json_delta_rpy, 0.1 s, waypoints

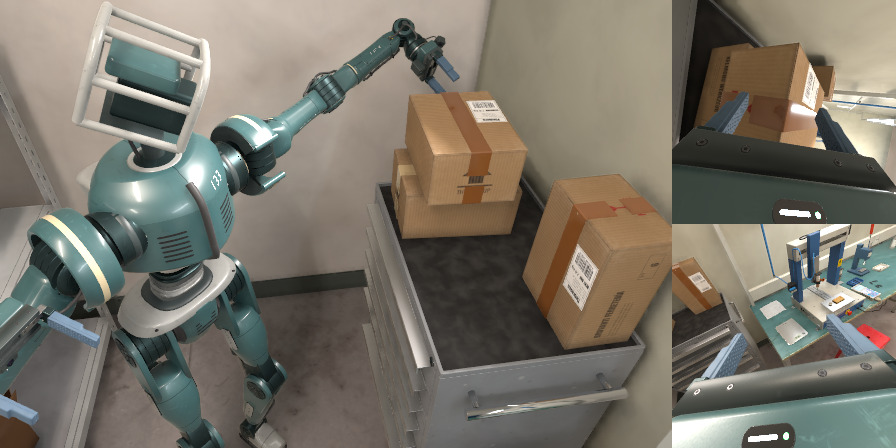R 292 -359 355, 88 34 -34, 37 -93 4, 110. L 246 787 306, 87 -16 -47, 37 -41 83, 92. Camera 813 -432 938, -47 59 -65, 79 62 -1

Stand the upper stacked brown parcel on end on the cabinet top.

{"right": {"position": {"x": 0.0, "y": -0.1, "z": -0.1}}, "left": {"position": {"x": 10.6, "y": 0.1, "z": -10.6}, "rotation": {"roll": 0.1, "pitch": 0.2, "yaw": 0.1}}}
